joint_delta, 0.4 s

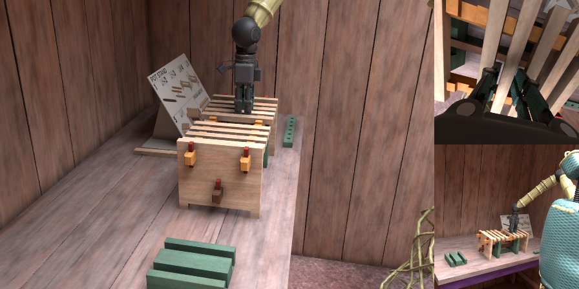R joints 131 22 26 107 -53 -43 50, 721 -168 204, 0 0 -100, -6 -100 0, 31. Torso joints 727. Base. Camera 611 1066 621, 14 -91 -40, -99 -16 0

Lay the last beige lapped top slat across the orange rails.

R524510514481528456472500 B500500500
